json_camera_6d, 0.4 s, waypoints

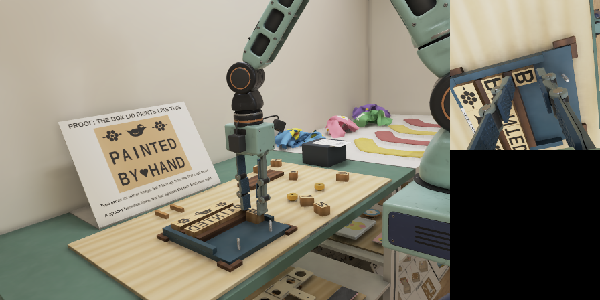R 65 119 853, 7 97 23, 70 11 -70, 37. Base. Camera 379, -8 -97 -22
{"arm": {"position": [0.065, 0.119, 0.853], "rotation": [0.707, -0.212, 0.675, 0.704, 0.111, -0.702], "gripper": 0.037}, "base": [0.000, 0.000, 0.000]}

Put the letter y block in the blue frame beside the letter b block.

{"arm": {"position": [0.102, 0.094, 0.875], "rotation": [0.559, -0.227, 0.797, 0.825, 0.061, -0.562], "gripper": 0.048}, "base": [0.000, 0.000, 0.000]}
